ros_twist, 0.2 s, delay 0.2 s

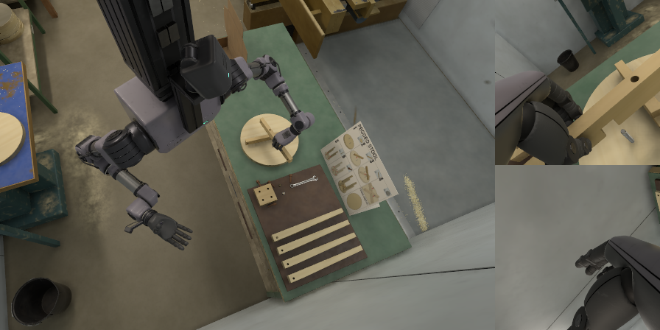R 310 -284 1374, 53 17 83, 81 18 -56, 96, tips 15 -12 123, 26 105 124, 5 106 125, -16 106 122, -40 102 103. L 204 439 1005, 0 -1 -100, 35 94 -1, 14, tips 15 -34 124, 22 -64 125, 5 -62 125, -12 -60 122, -31 -59 109. Base. Camera 581 -251 2409, -26 31 -92, 68 73 5

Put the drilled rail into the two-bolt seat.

right_twist: {linear: {x: 0.000, y: 0.000, z: 0.000}, angular: {x: 0.00, y: 0.00, z: 0.00}}
right_gripper: {position: 0.096}
right_thumb: {thumb_x: 0.000, thumb_y: 0.000, thumb_z: 0.000}
right_index: {index_x: 0.000, index_y: 0.000, index_z: 0.000}
right_middle: {middle_x: 0.000, middle_y: 0.000, middle_z: 0.000}
right_ring: {ring_x: 0.000, ring_y: 0.000, ring_z: 0.000}
right_little: {little_x: 0.000, little_y: 0.000, little_z: 0.000}
left_twist: {linear: {x: -0.075, y: 0.036, z: -0.069}, angular: {x: -0.01, y: 0.01, z: -0.29}}
left_gripper: {position: 0.000}
left_thumb: {thumb_x: 0.000, thumb_y: 0.000, thumb_z: 0.000}
left_index: {index_x: 0.000, index_y: 0.000, index_z: 0.000}
left_middle: {middle_x: 0.000, middle_y: 0.000, middle_z: 0.000}
left_ring: {ring_x: 0.000, ring_y: 0.000, ring_z: 0.000}
left_little: {little_x: 0.000, little_y: 0.000, little_z: 0.000}
cmd_vel: {linear: {x: 0.000, y: 0.000}, angular: {z: 0.00}}
